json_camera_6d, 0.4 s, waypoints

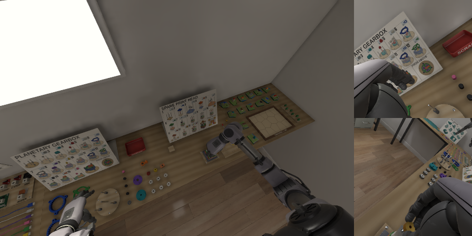R 221 223 795, 0 54 84, -83 47 -30, 10, tips 14 35 124, 22 61 125, 5 58 125, -12 43 55, -28 41 51. L -380 394 568, 0 53 85, 47 75 -47, 96, tips 15 12 123, 26 -105 124, 5 -106 125, -16 -106 122, -40 -102 103. Base. Head -28 58. Camera 910, 0 -53 -85
{"right": {"position": [0.221, 0.223, 0.795], "rotation": [0.555, 0.702, -0.447, -0.832, 0.469, -0.296], "gripper": 0.010, "thumb": [0.014, 0.035, 0.124], "index": [0.022, 0.061, 0.125], "middle": [0.005, 0.058, 0.125], "ring": [-0.012, 0.043, 0.055], "little": [-0.028, 0.041, 0.051]}, "left": {"position": [-0.380, 0.394, 0.568], "rotation": [0.883, -0.397, 0.248, 0.469, 0.749, -0.468], "gripper": 0.096, "thumb": [0.015, 0.012, 0.123], "index": [0.026, -0.105, 0.124], "middle": [0.005, -0.106, 0.125], "ring": [-0.016, -0.106, 0.122], "little": [-0.040, -0.102, 0.103]}, "base": [0.000, 0.000, 0.000], "head": [-0.488, 1.013]}

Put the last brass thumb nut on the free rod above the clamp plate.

{"right": {"position": [0.221, 0.225, 0.798], "rotation": [0.555, 0.702, -0.447, -0.832, 0.469, -0.296], "gripper": 0.000, "thumb": [0.015, 0.041, 0.123], "index": [0.022, 0.057, 0.124], "middle": [0.005, 0.055, 0.124], "ring": [-0.012, 0.043, 0.055], "little": [-0.027, 0.040, 0.051]}, "left": {"position": [-0.380, 0.394, 0.568], "rotation": [0.883, -0.398, 0.248, 0.469, 0.749, -0.468], "gripper": 0.096, "thumb": [0.015, 0.012, 0.123], "index": [0.026, -0.105, 0.124], "middle": [0.005, -0.106, 0.125], "ring": [-0.016, -0.106, 0.122], "little": [-0.040, -0.102, 0.103]}, "base": [0.000, 0.000, 0.000], "head": [-0.487, 1.013]}
